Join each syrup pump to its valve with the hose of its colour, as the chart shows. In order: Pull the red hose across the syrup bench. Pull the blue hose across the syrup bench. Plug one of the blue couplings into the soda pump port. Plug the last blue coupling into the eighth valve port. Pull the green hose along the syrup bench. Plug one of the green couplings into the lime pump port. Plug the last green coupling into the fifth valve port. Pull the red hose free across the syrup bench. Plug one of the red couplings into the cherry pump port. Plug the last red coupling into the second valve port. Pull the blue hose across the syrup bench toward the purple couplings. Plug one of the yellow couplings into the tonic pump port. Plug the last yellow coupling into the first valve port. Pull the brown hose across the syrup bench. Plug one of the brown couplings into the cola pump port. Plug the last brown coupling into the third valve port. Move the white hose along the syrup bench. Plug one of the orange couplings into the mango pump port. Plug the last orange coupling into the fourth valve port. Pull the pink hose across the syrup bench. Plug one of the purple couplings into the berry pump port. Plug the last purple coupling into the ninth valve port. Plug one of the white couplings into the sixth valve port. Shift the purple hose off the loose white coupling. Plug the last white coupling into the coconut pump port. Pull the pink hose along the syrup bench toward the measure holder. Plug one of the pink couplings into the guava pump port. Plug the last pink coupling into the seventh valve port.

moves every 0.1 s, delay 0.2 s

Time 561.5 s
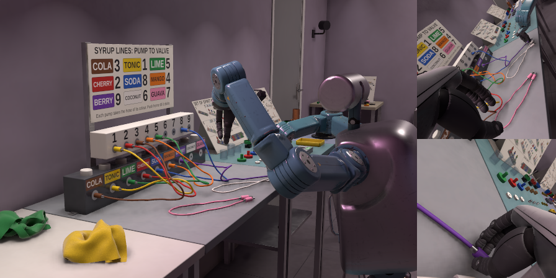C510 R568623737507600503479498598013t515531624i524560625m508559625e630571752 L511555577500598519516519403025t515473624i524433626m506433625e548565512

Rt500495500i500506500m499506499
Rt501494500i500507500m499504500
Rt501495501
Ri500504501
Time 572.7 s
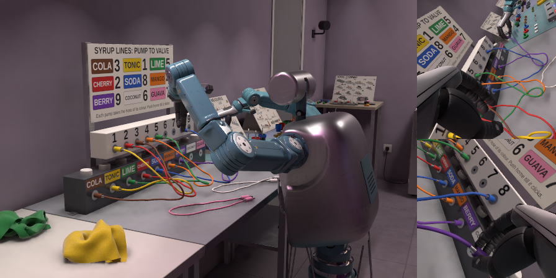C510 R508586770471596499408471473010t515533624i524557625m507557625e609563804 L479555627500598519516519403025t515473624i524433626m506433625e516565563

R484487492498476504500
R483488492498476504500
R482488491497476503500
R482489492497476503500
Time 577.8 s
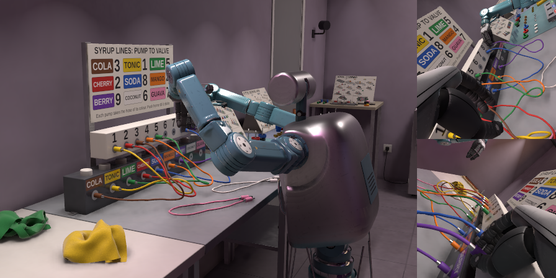C510 R484578769475590465459458419009t518534624i523559626m506558626e566566787 L479555627500598519516519403025t515473624i524433626m506433625e516565563

R496502508500499499500
R495503508500499500500
R495503508t498526489
hold
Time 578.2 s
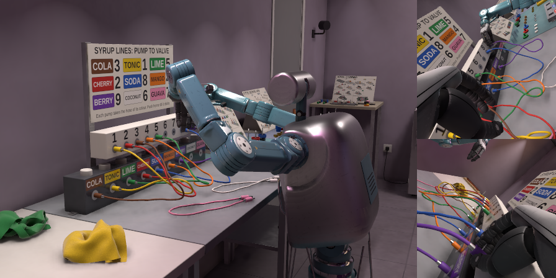C510 R483578769476590464461458418009t518534624i523559626m506558626e563565784 L479555627500598520516519403025t515473624i524433626m506433625e516565563

R496503507t500526489i498485494m499485492
hold
hold
hold
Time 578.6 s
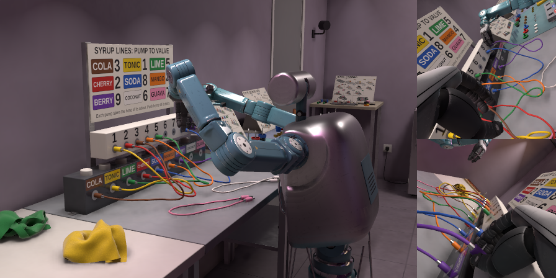C510 R483578770476590464461457418009t519534624i524559626m505559626e562565783 L479555627500598520516519403025t515473624i524433626m506433625e516565563

hold
hold
hold
hold
R496504507501503501500
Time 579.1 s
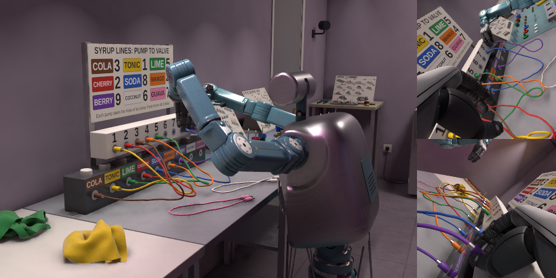C510 R483578770476590464461457418009t519535624i524559626m505559626e562565783 L479555627500598520516519403025t515473624i524433626m506433625e516565563

R495504507501504501500
R495504509
R494504510
hold
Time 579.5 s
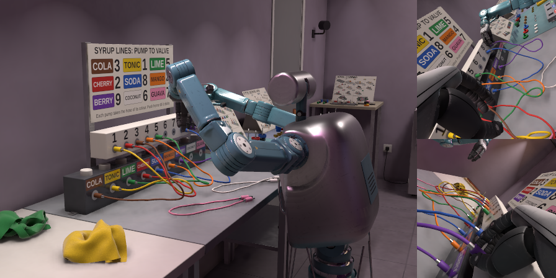C510 R483578770475590465461458418009t520535624i524559626m505559626e563565784 L480555627500598520516519403025t515473624i524433626m506433625e516565563

hold
hold
hold
hold
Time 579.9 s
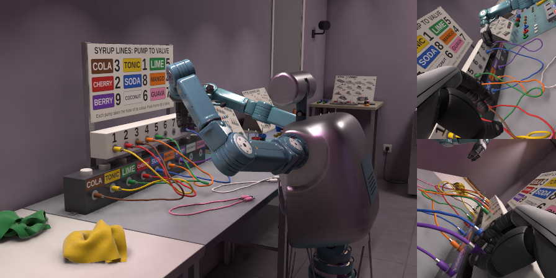C510 R483578770475590465461458418009t519535624i524559626m505559626e562565783 L479555626500598520516519403025t515473624i524433626m506433625e516565563

hold
hold
R494505508501505501500
R494505508501506501500
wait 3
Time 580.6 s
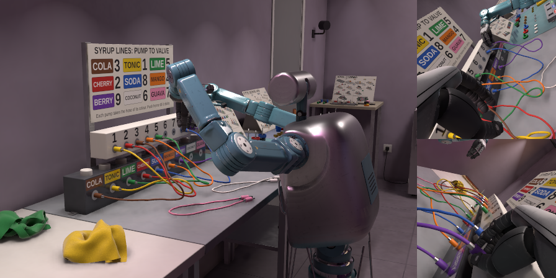C510 R483578770473590466460458419009t519535624i524559626m506559626e565566786 L480555627500598520516519403025t515473624i524433626m506433625e516565563

hold
R496503506t499520492i497487495m500487494
R498502504t500508498i499495499m500495498
R500502502t500499500i500501500m499500500
R502501499t500499500i500501500m499501500
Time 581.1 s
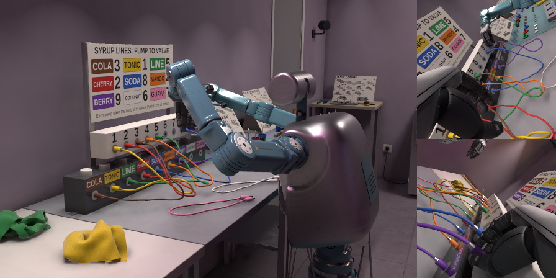C510 R483578770473590467459458419010t519535624i524559626m506559626e566566787 L479555627500598520516519403025t515473624i524433626m506433625e516565563

R502501498500501500500t500498500i500502500m499501500
R503501497500500500500t500498500i500502500m500502500e506498504
R503501497t500497499i500503499m500503499
R504500497500499501500m500503499
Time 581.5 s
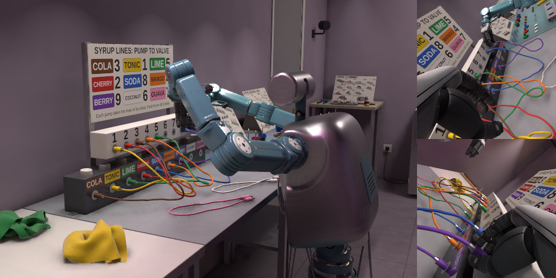C510 R483578770472590467458458420015t519532624i524562626m505562627e569567789 L479555627500598519516519403025t515473624i524433626m506433625e516565563

Ri500502500
Rt499500500
Rt498500501m501500500
Rt497500501i500499500m501499500
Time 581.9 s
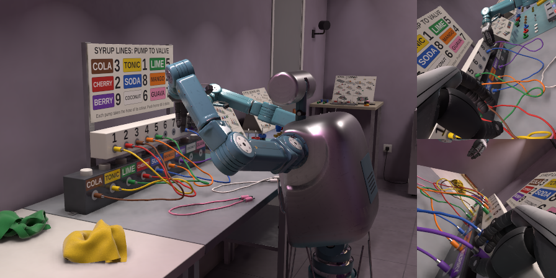C510 R485578769471590467459457419020t518530624i524565626m506565626e570567790 L479555627500598519516519403025t515473624i524433626m506433625e516565563

Rt497499501i499496500m501498500
Rt498504500i499493499m500494499
Ri500493499
Rt500505500i500494500m500494500
Rt500502500i500499500m500499500
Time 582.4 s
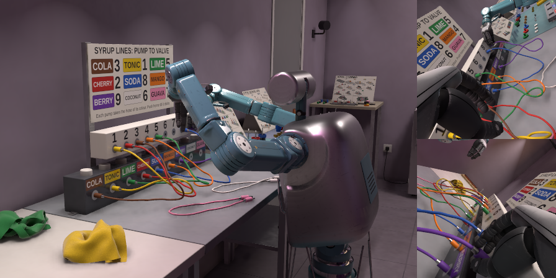C510 R485578769471590467459457419013t515531624i524559625m506560625e570567790 L479555627500598519516519403025t515473624i524433626m506433625e516565563

Rt501513496i498494498m500495498
Rt503523491i498490495m499491495
Rt503528488i497487494m499488493
Rt503526489
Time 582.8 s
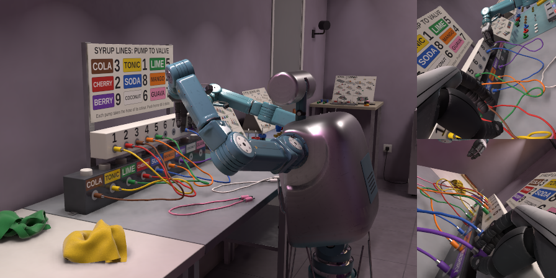C510 R485578769472590467459457419010t515534624i524558625m506559625e570567790 L479555627500598519516519403025t515473624i524433626m506433625e516565563

Rt503526489i497485494m499486493
Rm499486494
hold
hold
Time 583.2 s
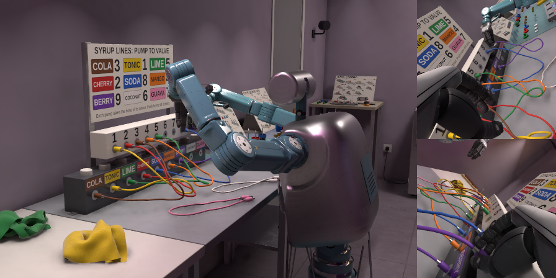C510 R485578768472590467459457419008t515535624i524557625m505559625e570567790 L479555627500598519516519403025t515473624i524433626m506433625e516565563

R499501501500500499500
R498501502500499499500
R497501503
R497501503
R496502504
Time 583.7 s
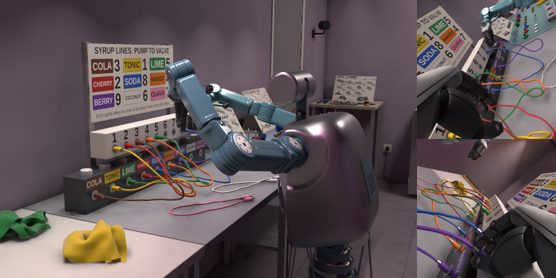C510 R485578769473590466460458419008t515535624i524557625m505559625e569566789 L479555627500598519516519403025t515473624i524433626m506433625e516565563

R495502504
R496502504
hold
hold
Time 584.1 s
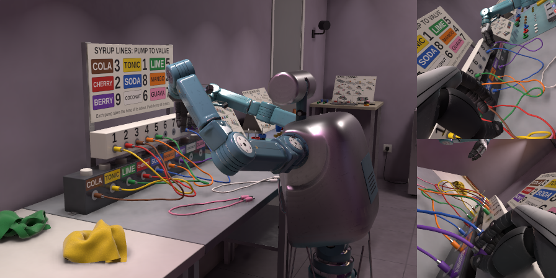C510 R484578769473590466461458418008t515535624i524557625m505559625e568566788 L479555627500598519516519403025t515473624i524433626m506433625e516565563

R498502503t501513496i498493498m500493497
R499501501t500499500i500499500m500499500
R500501500i500501500m500501500
R502499499t500499500i500501500m500501500
R506490497t500499500i500502500m500502500
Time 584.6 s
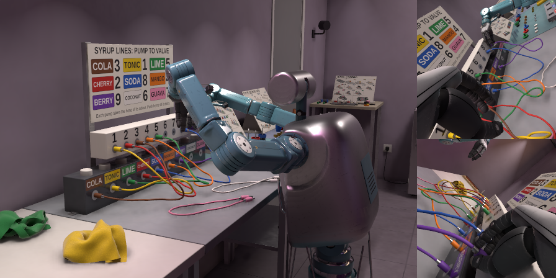C510 R484578769473590467460458419012t515533624i525558626m506560626e569566789 L479555627500598519516519403025t515473624i524433626m506433625e516565563

R511480494500502499500t500498500i500503500m500502500
R518477490501508498500t500494500i500507500m500505500
R525482486502515497500t500495500
R528495484503522496500m501503500e552491524
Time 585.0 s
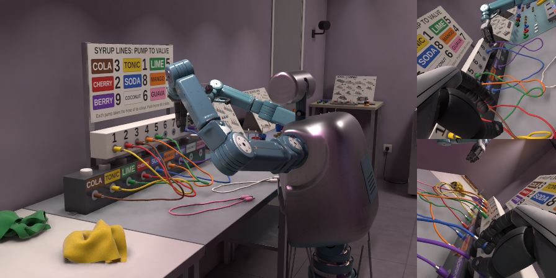C510 R489571766472591469455459421017t515530624i525562626m506563626e575564793 L479555627500598519516519403025t515473624i524433626m506433625e516565563

R527507484503527495500i499502500e551489519
R524515484502529494500e544487512
R521519485501529494500
R519520487500529493500
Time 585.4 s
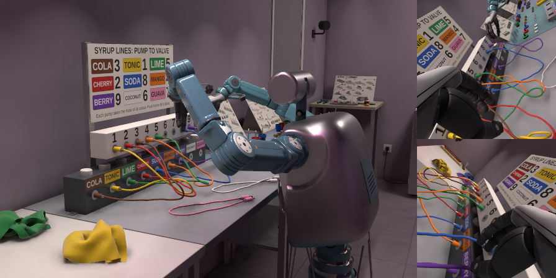C510 R500573761470594484426467441024t515527624i524566626m506566626e595560801 L479555627500598519516519403025t515473624i524433626m506433625e516565563

R518521488500529493500
R516522488499530493500
R515522489499530493500
R513520491498528494500
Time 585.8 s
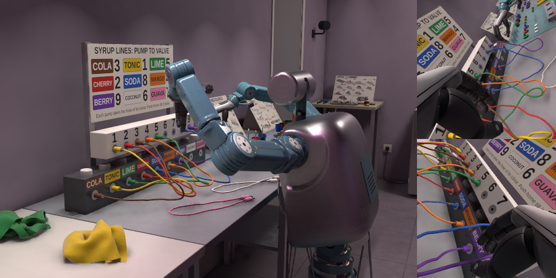C510 R508582756475597497406475478024t515527624i523567626m507566626e603554801 L479555627500598519516519403025t515473624i524433626m506433625e516565563

R510517493498523496500
R506510496499514498500
hold
hold
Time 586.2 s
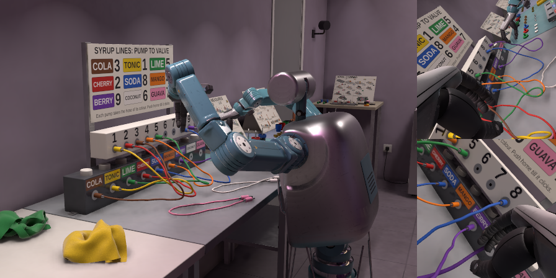C510 R512589753481598502402481510024t515527624i523567626m507566626e600550799 L479555627500598519516519403025t515473624i524433626m506433625e516565563

hold
B496500500
B486500500
B472500500
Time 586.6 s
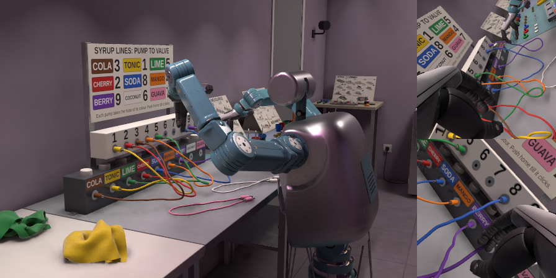C510 R513589753481598502402481511024t515527624i523567626m507566626e601550799 L479555627500598519516519403025t515473624i524433626m506433625e517565562

R502498499500500500500 B459500499
B449500499
B443499500
R501500499 B441499500
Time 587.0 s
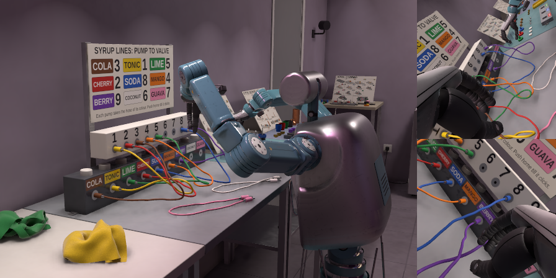C510 R528589746482598502402482511024t515527624i523567626m507566626e616550791 L494555620500598519516519403025t515473624i524433626m506433625e531565555

B443499499
B449500499
B458500500
B469500500
